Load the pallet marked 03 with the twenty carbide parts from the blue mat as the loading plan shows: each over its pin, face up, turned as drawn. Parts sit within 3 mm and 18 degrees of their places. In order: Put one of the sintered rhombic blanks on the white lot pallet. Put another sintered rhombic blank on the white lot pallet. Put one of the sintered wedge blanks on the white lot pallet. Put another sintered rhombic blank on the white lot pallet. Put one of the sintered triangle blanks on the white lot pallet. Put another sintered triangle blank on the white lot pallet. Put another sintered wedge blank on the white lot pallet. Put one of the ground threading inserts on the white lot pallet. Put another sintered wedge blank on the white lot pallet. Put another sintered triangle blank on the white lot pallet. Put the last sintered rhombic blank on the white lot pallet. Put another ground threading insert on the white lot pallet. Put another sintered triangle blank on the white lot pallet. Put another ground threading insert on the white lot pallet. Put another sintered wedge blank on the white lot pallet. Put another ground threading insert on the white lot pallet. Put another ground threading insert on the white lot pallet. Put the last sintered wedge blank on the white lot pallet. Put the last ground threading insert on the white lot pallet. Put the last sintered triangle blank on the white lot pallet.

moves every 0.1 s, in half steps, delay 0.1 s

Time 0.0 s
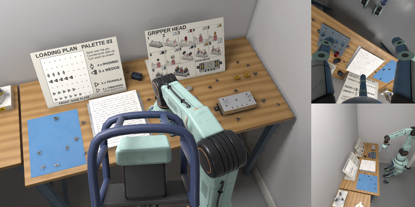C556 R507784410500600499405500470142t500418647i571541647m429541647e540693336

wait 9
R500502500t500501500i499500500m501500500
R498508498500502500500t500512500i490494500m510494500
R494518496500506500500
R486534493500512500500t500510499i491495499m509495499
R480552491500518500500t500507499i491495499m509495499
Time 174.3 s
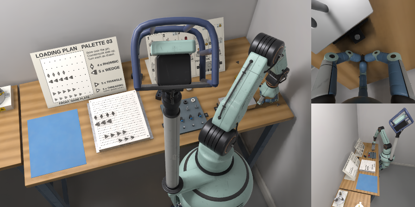C556 R639856487500600499573501568011t500486631i512506632m488507631e600723455

R498458500t500504498i495498497m505497497
R494438500500496500500
R476412497500490500500
R454398494500482500500
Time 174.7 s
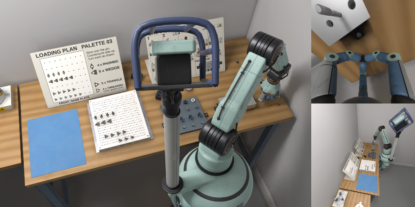C556 R639847487500600500572500569011t500486632i511506632m488507632e596718451

R424408488498470500500
R399436483498460502500m505496497
R383468482498454502500
R377492482500450502500
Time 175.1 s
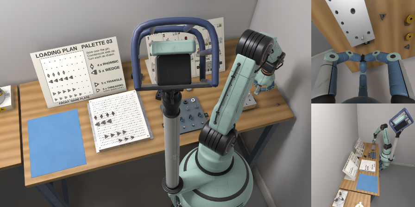C556 R623828484500600500556500583011t500486632i511506632m488507632e581704440

R373504482500448502500
R373510480498450502500
R371512480498450502500
R371512482500448502500
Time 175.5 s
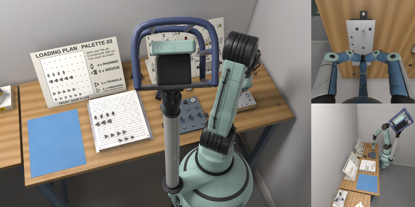C556 R592828479501600499516501599011t500486632i511506632m488507632e564698431

R371510482500448504500
R371512480500448504500
R369512480500448504500
R369512480500450504500
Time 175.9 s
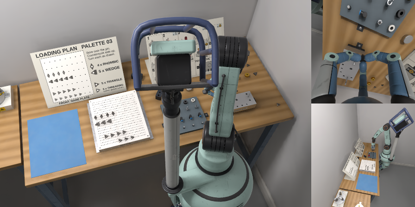C556 R565830474501600499477501597011t500486632i511506632m488507632e556696426

R371512480500450502500
R371512480500450502500
R369512480500448504500
R371512480500448504500
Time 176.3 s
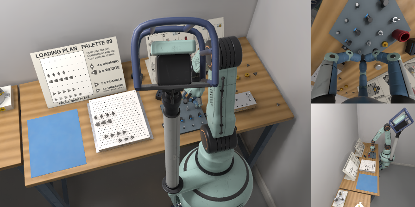C556 R537833470502600500443501582011t500486632i511506632m488507632e550697426

R369512478498448504500
R371512478498450504500
R369512478500450504500
R369512478500448504500
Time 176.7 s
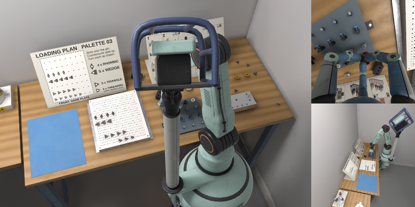C556 R513835466501600500418501558011t500486632i511506632m488506632e542699429

R369512480498448504500
R371512480498450502500
R369512478500448502500
R369514478500448504500
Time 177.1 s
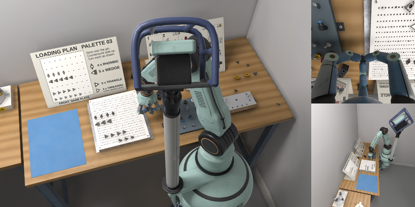C556 R485837461501600499403501523011t500486632i511506632m488506632e527705432

R373516478500450504500m504495496
R377520480500452502500
R403524483500462502500
R432526489500474502500
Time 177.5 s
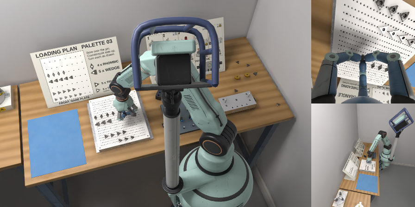C556 R458840456501600500401501485011t500486632i511506632m488506632e511713433

R466522494500486502500
R490518498
R498512500
R500508500
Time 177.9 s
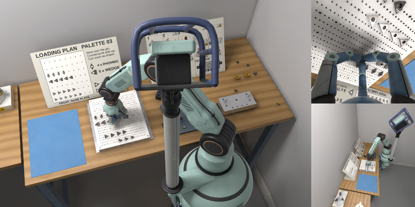C556 R449845454500600500404500473011t500486632i511506632m487505632e504719433

Rm505498497
hold
hold
R500506500
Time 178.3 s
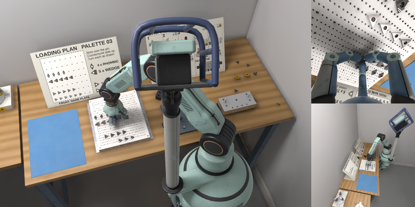C556 R449846454500600500404500473011t500486632i511506632m487505632e504719433

R500512500
R500514500
R500512500
R500508500
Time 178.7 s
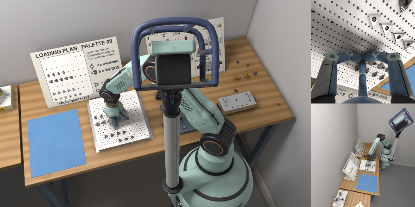C556 R449848454500600500404500473011t500486632i511506632m487505632e503720434

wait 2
Rt500502499i497498498m503499498
Rt500499500i499500500m501500500
Rt500498500i502501500m498501500
Rt500495500i504502500m496502500
Rt500493500i508505500m493505500
hold
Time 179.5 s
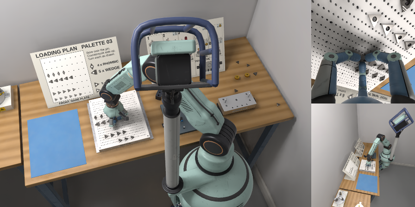C556 R449849454500600500404500473015t500484632i513507632m486506632e502721434

Rt500496501i504503501
Rt500497502m499502501
R500500500
R500498500
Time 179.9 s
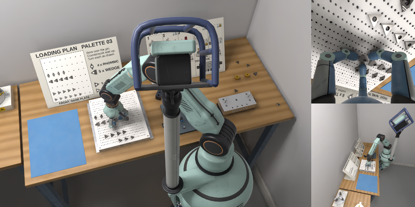C556 R449849454500600500404500473027t500479632i519511633m481510632e502721434

R500492500t500498502
R500484500
R510474506t500499500
R525464515t500501499
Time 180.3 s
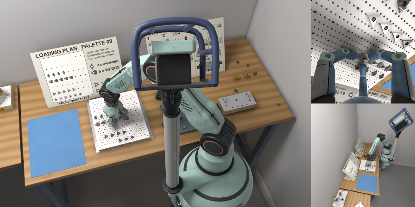C556 R449846455500600500404500473029t500477634i519511633m481511633e503720434

R553462530
R584468548
R605478557
R611486557
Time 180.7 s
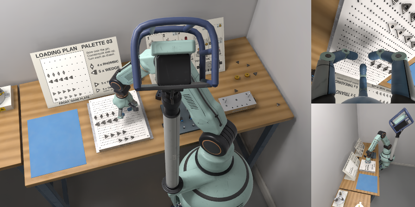C556 R463839463499600499404499473028t500478633i519511633m481511633e513713435

R616492555
R618494556
R616494553
R616494553
